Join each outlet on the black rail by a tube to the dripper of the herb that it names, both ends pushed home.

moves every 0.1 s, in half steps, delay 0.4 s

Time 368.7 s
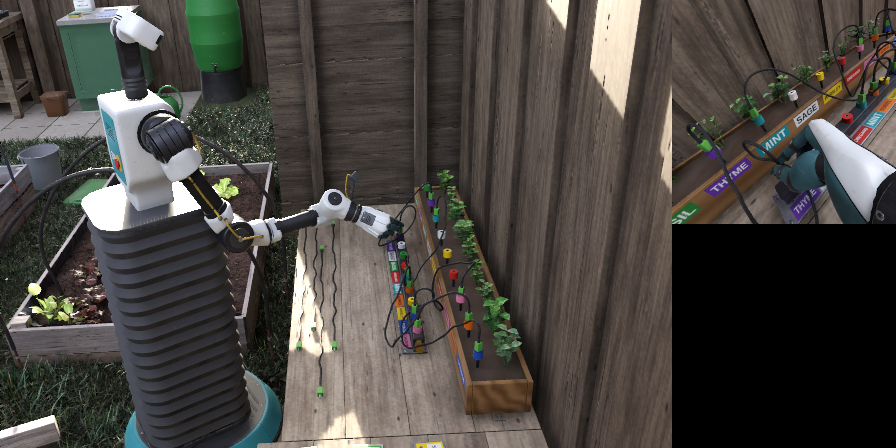C528 R537744706568553550559500419000t514538624i517554626m506545564r490542557l478541551e414726674

R431460457t500499500i500501500
R430440461500498500500
R434428464498496502500i500499500
R435434458495492505500
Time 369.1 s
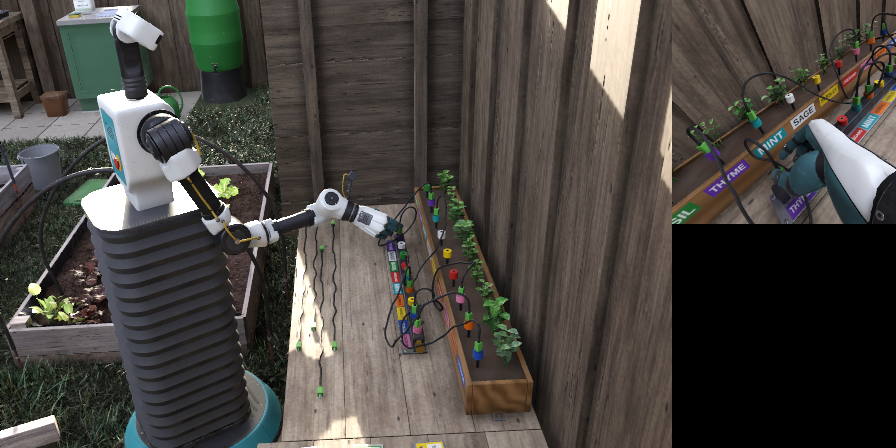C528 R532742703569553550559500419011t515529625i515565625m506544573r490540565l479539559e409729670

R432450445490488508500
R432466435487484512500
R434476433487482512500
R448484446490484510500
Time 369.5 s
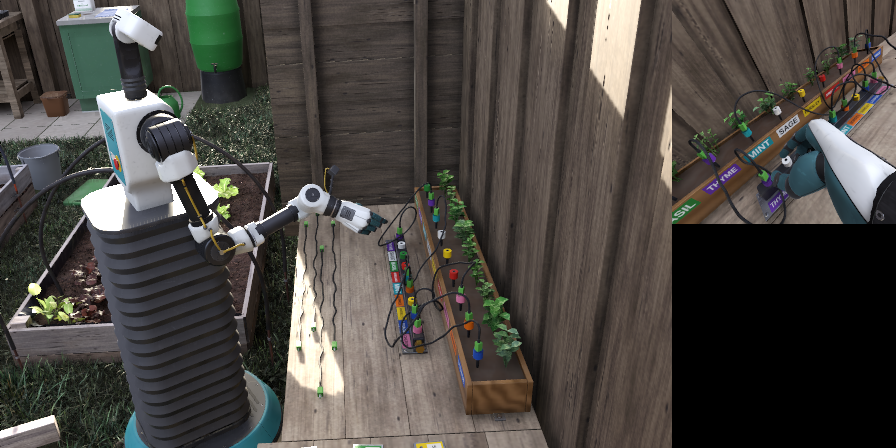C528 R519730694567554551560500420011t515528625i515565625m506544574r490540566l479539559e400732661

R465490464492488509500
R481494484
hold
hold
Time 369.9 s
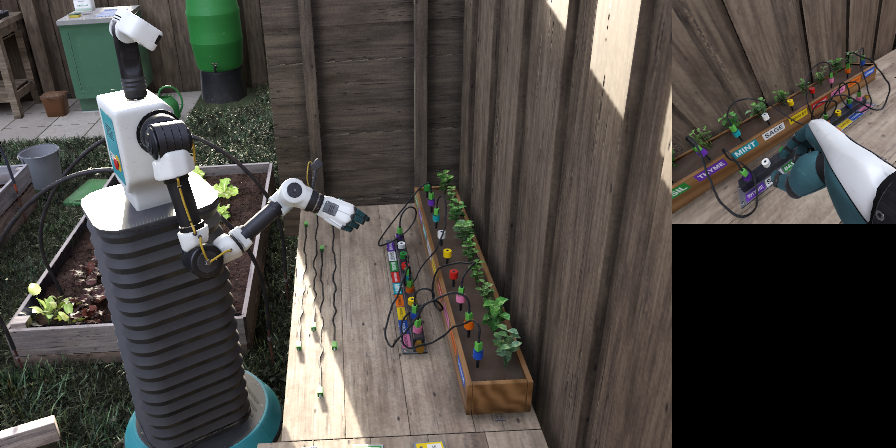C528 R505724681557563553569498428011t515528625i515565625m506544574r490540566l479539559e395728636

hold
hold
hold
hold
